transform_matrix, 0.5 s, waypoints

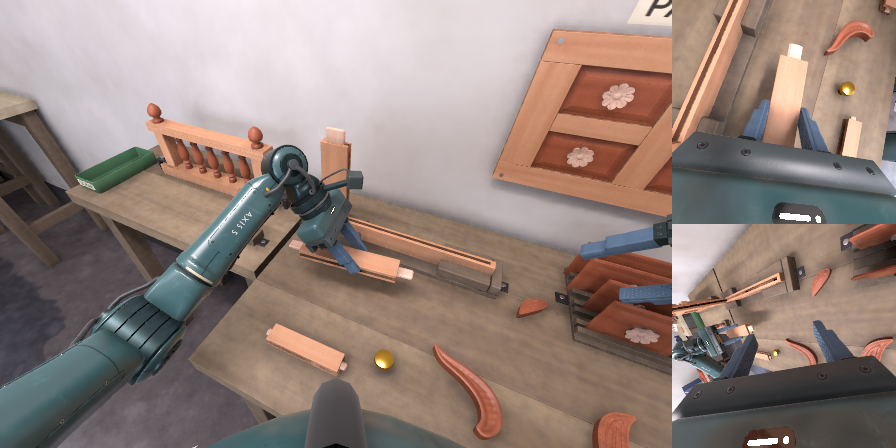R 356 -364 197, 43 44 -79, -36 -72 -60, 78. L 475 -37 94, -20 -57 -80, -94 33 0, 40. Base. Head 0 42. Camera 113 0 503, 74 0 -67, 0 -100 0
right matrix: 0.829 -0.355 0.432 0.356 -0.538 -0.718 0.442 -0.364 0.153 -0.599 -0.786 0.197; gripper: 0.078
left matrix: -0.264 -0.944 -0.197 0.475 -0.753 0.329 -0.570 -0.037 0.603 -0.003 -0.798 0.094; gripper: 0.040
base: 0.000 0.000 0.000
head: 0.000 0.733

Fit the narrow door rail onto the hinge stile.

left matrix: -0.264 -0.944 -0.198 0.476 -0.751 0.330 -0.571 -0.037 0.605 -0.002 -0.796 0.120; gripper: 0.000
head: 0.001 0.731
